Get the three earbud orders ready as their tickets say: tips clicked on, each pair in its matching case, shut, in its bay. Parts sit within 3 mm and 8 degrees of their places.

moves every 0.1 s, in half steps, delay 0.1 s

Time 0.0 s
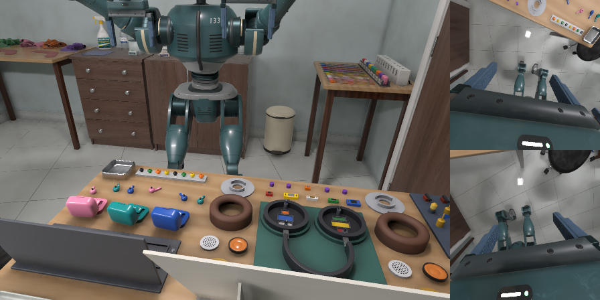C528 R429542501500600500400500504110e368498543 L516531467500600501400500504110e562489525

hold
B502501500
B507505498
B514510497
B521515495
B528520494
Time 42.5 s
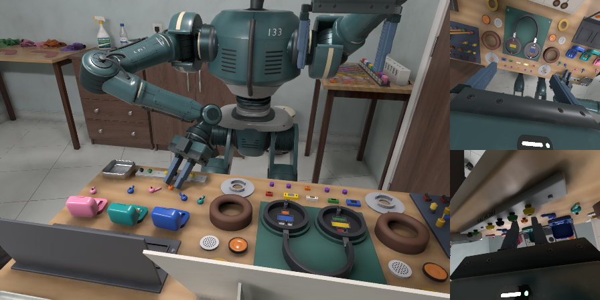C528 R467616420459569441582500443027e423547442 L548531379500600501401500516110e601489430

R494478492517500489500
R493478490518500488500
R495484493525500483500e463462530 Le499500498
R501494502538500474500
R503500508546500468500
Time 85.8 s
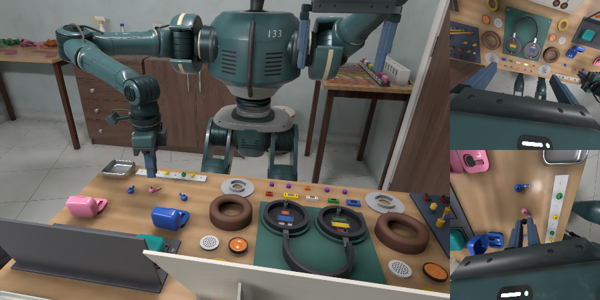C528 R456607416500600500496500600010e401535465 L548531379500600500401500516110e600490430

R498528501
R498552501
R500546500
R500526500
R500510500
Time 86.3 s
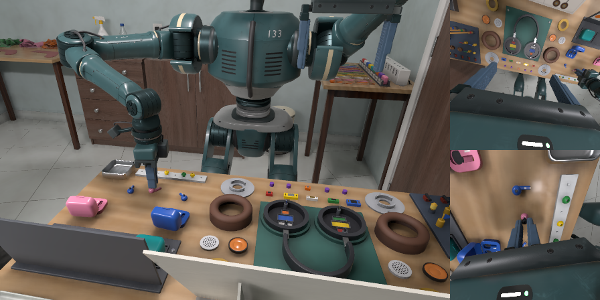C528 R456615416500600500496500600010e402538464 L548531379500600500401500516110e600490430

hold
hold
R498502501
R498496501
hold
hold
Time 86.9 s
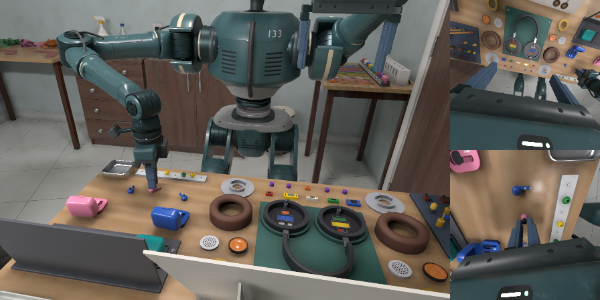C528 R456615416500600500496500600010e401538464 L548531379500600501401500516110e600490430

R500504500
R500510500
hold
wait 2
R498502501
R498496501
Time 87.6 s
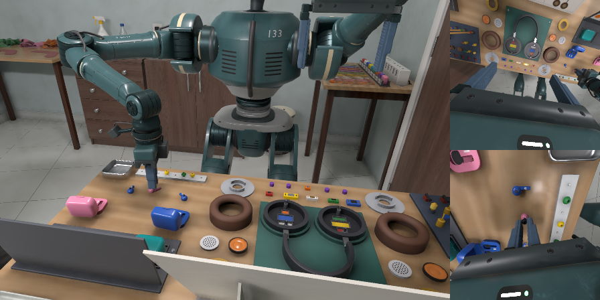C528 R456615416500600500496500600010e401539464 L548531379500600500401500516110e600490430

R499496503
hold
R500504500
R500510500
hold
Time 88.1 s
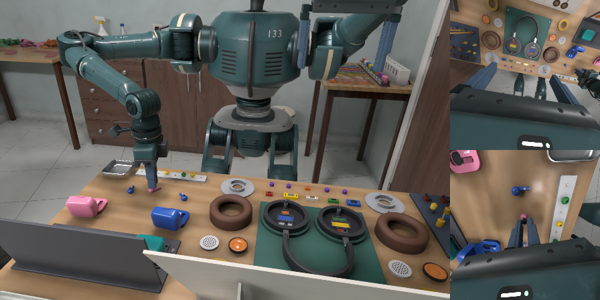C528 R455615417500600500496500600010e401539464 L548531379500600501401500516110e600490430

hold
hold
R500500500
R500496500
hold
R499498498
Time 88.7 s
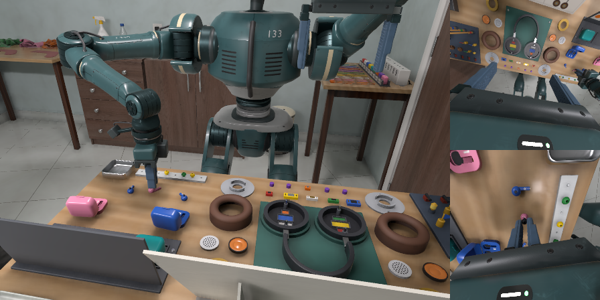C528 R456615416500600500496500600010e401539464 L548531379500600501401500516110e600490430

R499504498
R499510498
hold
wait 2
R500500500
R500496500
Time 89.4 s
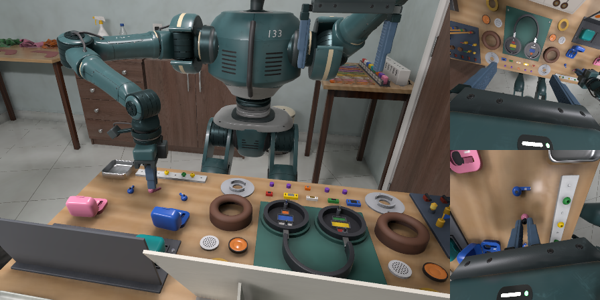C528 R455615416500600500496500600010e401539464 L548531379500600500401500516110e600490430

hold
R502498499
R502504499
R501510497
hold
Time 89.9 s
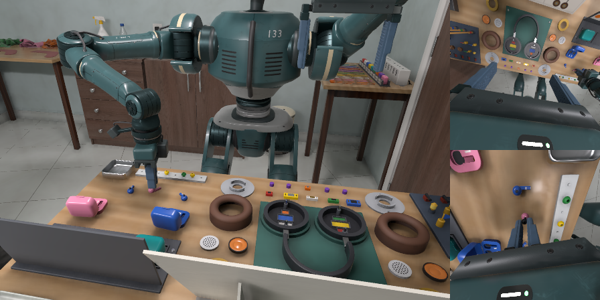C528 R456615416500600500496500600010e402539464 L548531379500600501401500516110e600490430

R500506500
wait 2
R498500501
R498496501
R501496502
R503498505
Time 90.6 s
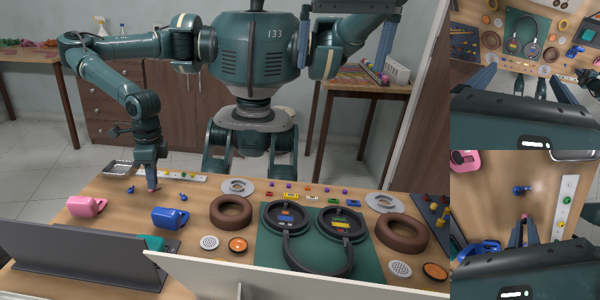C528 R456615416500600500496500600010e401539464 L548531379500600501401500516110e600490430

R501504504
R499510503
R500508500
hold
hold
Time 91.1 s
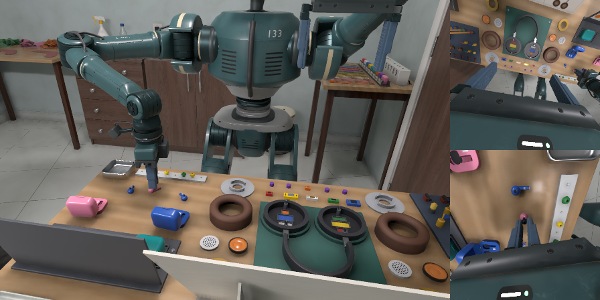C528 R456615417500600500496500600010e401539464 L548531379500600500401500516110e600490430

R500488500
R500472500
R499460498
R502460499e499480503
R502474499e503482498
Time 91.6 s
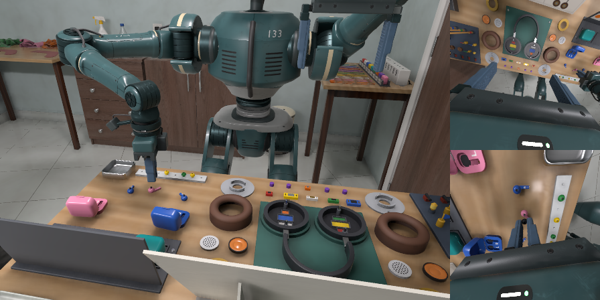C528 R456607416500600500496500600010e401536465 L548531379500600500401500516110e600490430

hold
hold
hold
R497528499
R494552499
R496544501
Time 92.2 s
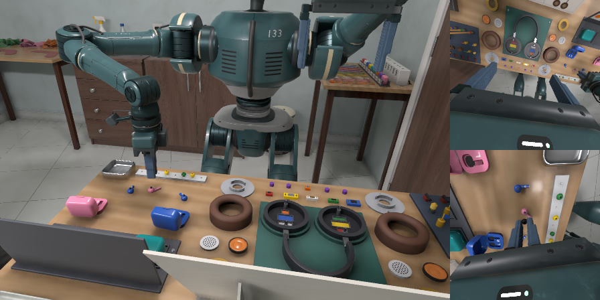C528 R455612416500600500496500600010e401537464 L548531379500600501401500516110e600490430

R498524501
R500510500
hold
R500500500
hold
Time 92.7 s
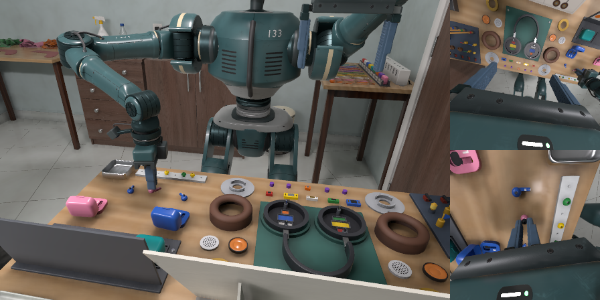C528 R455616416500600500496500600010e401539464 L548531379500600500401500516110e600490430

R500502500
R500508500
R500514500
R500522500
R500526500
R500528500
R500522500
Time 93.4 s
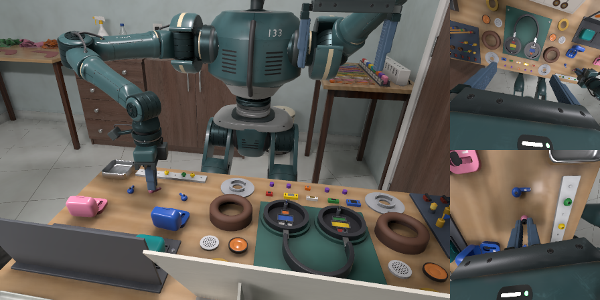C528 R455617416500600499496501600011e401539464 L548531379500600500401500516110e600490430

R498502501
R498478501
R500450500
R501434502
R501458502
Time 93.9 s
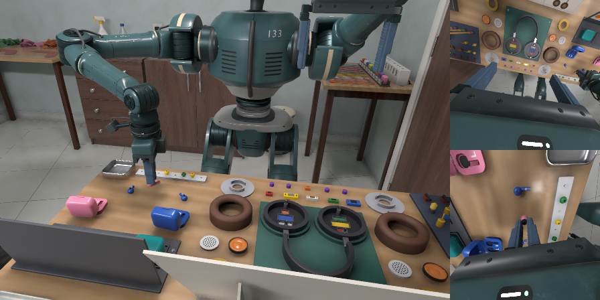C528 R455608416500600499496501600010e400536466 L548531379500600500401500516110e600490430

R500486500
hold
R500500500
R495500496500496500500
R463500474500470500500e496494508
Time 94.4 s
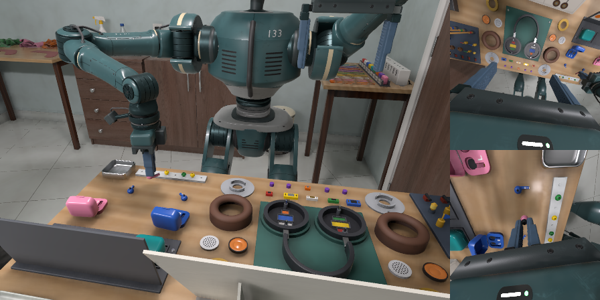C528 R454606415500600500492500600010e400535466 L548531379500600500401500516110e600490430

R428500452500444500500e493496512
R413500443500432500500e496502508
R412500442500428500500e500502500
R413500440500428500500
R421498445500434500500
